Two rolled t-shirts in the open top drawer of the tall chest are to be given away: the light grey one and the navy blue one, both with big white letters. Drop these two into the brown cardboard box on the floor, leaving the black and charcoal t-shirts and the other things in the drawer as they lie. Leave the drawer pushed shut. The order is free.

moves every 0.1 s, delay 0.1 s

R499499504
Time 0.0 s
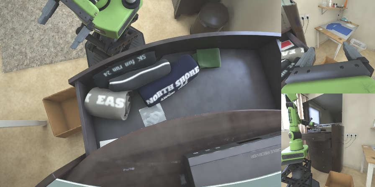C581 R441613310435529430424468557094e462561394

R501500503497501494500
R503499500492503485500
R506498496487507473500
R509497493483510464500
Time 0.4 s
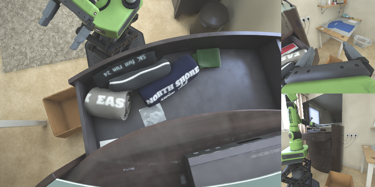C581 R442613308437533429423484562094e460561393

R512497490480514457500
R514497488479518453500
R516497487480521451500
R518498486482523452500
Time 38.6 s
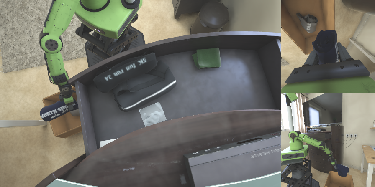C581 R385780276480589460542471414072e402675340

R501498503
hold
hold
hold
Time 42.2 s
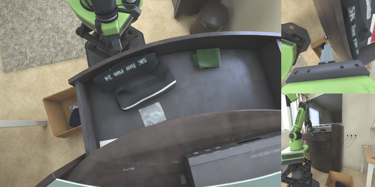C581 R483648314511593465513464408000e432565374

R507499464493500496500
R509499456491500496500
R510499452490500496500
R510499451489500496500
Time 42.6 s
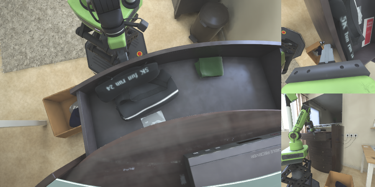C581 R489648297515588455511454412000e436569361

R510499451488500495500
R511498450487500495500
R511498450488500495500
R511497451488500496500
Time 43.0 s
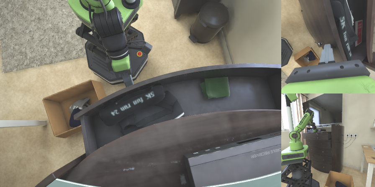C581 R492648278520580444509441420000e438575352

R510497454488500496500
R509497457489500496500
R508498462490500496500
R507498466491500496500
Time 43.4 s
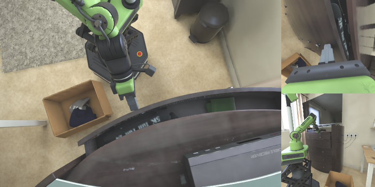C581 R497648257524569432506429430000e441583341

R506498474493500497500
R504498483494500498500
R502498493
hold
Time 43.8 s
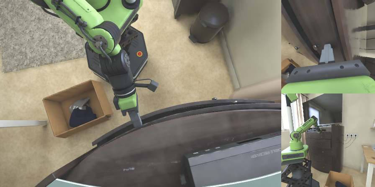C581 R499648245526561425503422437000e443589335

hold
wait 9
R500499501
R500500499
R500499498
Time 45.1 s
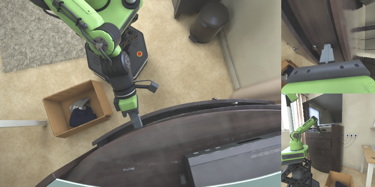C581 R499647244526561425503422438000e443590335

R501499497
R501499497
R501499497
R501499498
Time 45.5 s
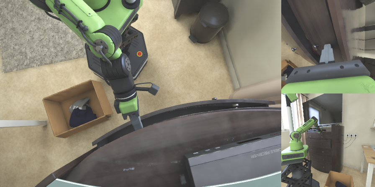C581 R500647242526561425503422438000e444591334

R501499498
R501499498
R501499498
R501499496
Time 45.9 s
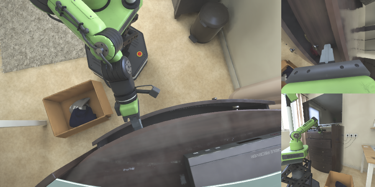C581 R500647240526561425503422438000e445592333

R501500495
R501500493
R500500501
R500500501499501499500
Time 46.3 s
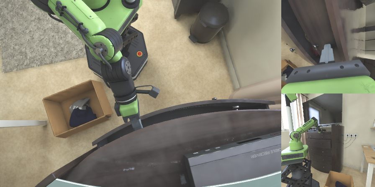C581 R500647240526561426504422437000e446592333

hold
hold
hold
hold
R498499510499501499519
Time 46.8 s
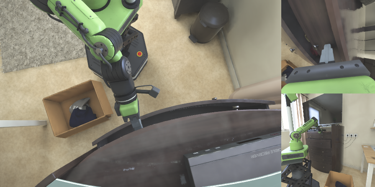C581 R500647240526561425503422438000e445592333

R496499521499501499540
R492500536500500499540
R490500545500500499540
R489500549500500500540
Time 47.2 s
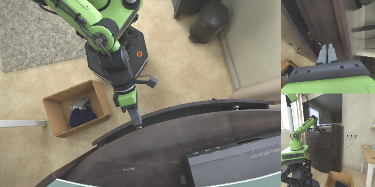C581 R498647252527559424502421439022e440585339

R490500546501500500540
R493500530501500500540
R497501512501500500540
R499501503501500501529
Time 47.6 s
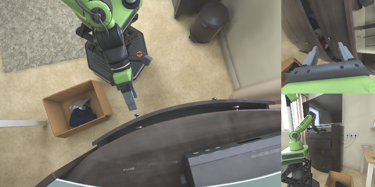C581 R495647264527559424502421439072e437579346

hold
R499499503500500500500
hold
hold
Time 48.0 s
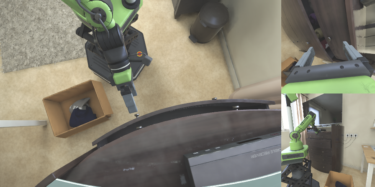C581 R495647264526560425502422438094e437579346

hold
hold
hold
hold
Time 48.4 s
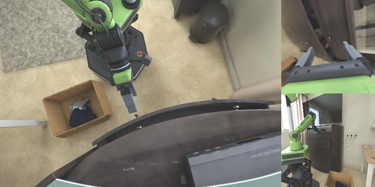C581 R495647264526560425502422438094e437579346

hold
hold
hold
hold
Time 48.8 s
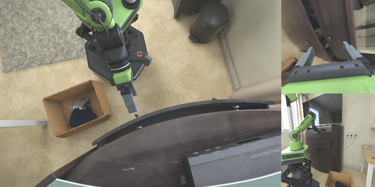C581 R495647264526560425502422438094e437579346

done
